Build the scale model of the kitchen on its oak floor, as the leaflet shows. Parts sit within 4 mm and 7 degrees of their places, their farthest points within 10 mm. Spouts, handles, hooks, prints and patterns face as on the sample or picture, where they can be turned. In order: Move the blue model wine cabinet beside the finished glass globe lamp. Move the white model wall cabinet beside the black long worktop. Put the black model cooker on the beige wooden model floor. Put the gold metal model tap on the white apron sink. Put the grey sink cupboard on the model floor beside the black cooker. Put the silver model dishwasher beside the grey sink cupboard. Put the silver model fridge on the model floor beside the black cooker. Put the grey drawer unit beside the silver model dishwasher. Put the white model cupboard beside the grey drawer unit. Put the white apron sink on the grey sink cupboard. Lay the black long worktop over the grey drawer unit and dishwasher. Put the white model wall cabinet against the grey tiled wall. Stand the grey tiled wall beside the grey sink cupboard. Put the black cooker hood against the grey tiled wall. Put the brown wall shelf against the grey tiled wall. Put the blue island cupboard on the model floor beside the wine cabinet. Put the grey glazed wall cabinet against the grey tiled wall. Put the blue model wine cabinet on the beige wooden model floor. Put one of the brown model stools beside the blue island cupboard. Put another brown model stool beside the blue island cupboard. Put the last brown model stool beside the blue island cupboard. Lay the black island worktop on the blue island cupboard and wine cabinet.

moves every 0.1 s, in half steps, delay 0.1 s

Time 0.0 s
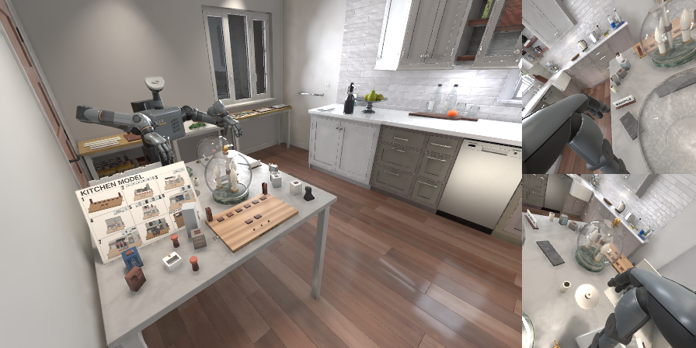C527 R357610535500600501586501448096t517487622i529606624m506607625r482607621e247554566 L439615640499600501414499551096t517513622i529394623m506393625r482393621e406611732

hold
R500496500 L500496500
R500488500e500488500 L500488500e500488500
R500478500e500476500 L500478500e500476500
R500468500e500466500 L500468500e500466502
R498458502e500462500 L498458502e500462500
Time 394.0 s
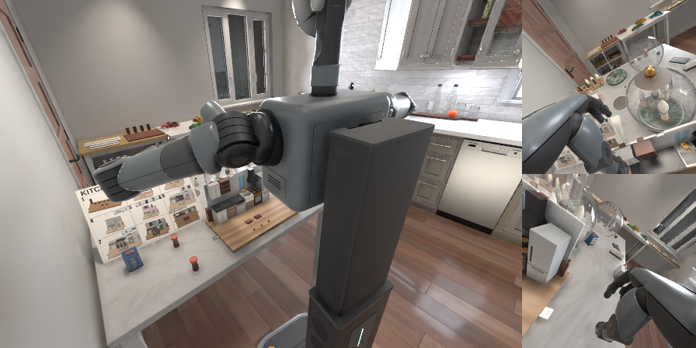C527 R537631505499600500451500587026t517517623i526576625m506544575r487540566e631544467 L442585459511599505578495438079t517501624i528406624m506405624r487460567e412559365

L432452440498506504500e505484414
L432462438498506504500e524550430
L426474435498506504500e534568432
L418484433498504506500e535546424
L414492431498504506500
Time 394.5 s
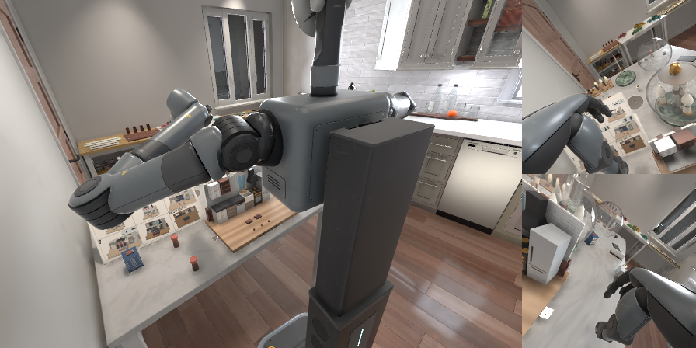C527 R537630505499600500451500587026t517517623i526576625m506544575r487540566e631545467 L423574441508600504574497433079t517501624i528406624m506405624r487460567e415560343

L413498429498506506500
L415504427500506506500
L415510429500504506500
L417518429498504504500
L418524431498506504500
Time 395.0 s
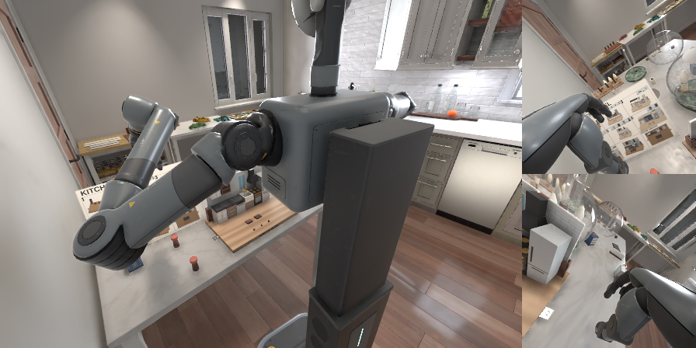C527 R537630505499600500451500587026t517517623i526576625m506544575r487540566e631545467 L400574422503600504571501429079t517501624i528406624m506405624r487460567e427569325

L420534433498506506500
L424546435498504506500
L428556438498504504500
L434568444498504504500
L443580451498504504500
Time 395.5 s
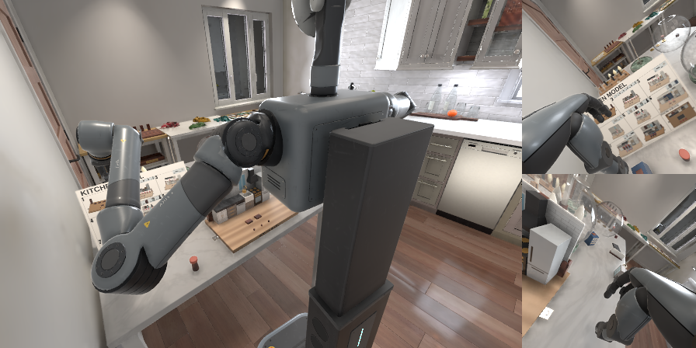C527 R537630505499600500451500587026t517517623i526576625m506544575r487540566e631545467 L379586404500600504567502425079t517501624i528406624m506405624r487460567e438576316

L453590461498504504500e529514484
L462596468
L470602474
L479604481500502502500
L487600489
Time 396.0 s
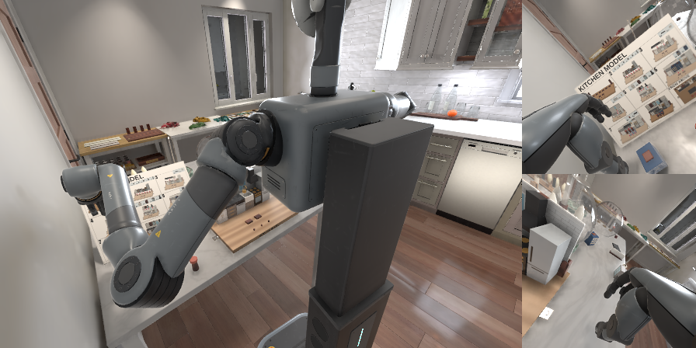C527 R537631505499600500451500587026t517517623i526576625m506544575r487540566e631545467 L368613395499600503565503424079t517501624i528406624m506405624r487460567e446581314

L494586494
L498566498
L500544498
L500526500
L500514500
